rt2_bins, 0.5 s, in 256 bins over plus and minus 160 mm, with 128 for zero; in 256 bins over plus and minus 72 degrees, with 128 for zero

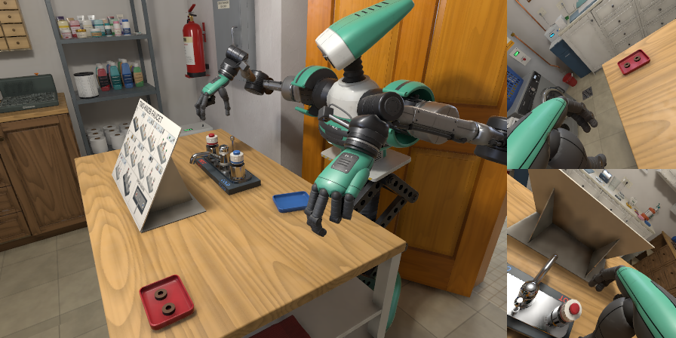R 465 -274 198, 1 1 -100, 100 -6 1, 81, tips 15 0 124, 24 95 125, 6 96 125, -10 41 63, -22 40 57. L 545 428 170, 0 0 -100, -98 -21 0, 40, tips 14 -19 124, 24 -74 125, 7 -74 125, -10 -40 66, -21 -39 59. Base. Camera 904 801 519, -43 -79 -43, -87 49 -3

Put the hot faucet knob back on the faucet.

0 106 131 162 128 129 129 42 128 128 128 128 128 128 128 127 128 128 128 129 128 127 129 128 128 128 128 128 128 148 128 128 128 128 128 128 128 128 128 128 128 128 128 128 128 128 128 128
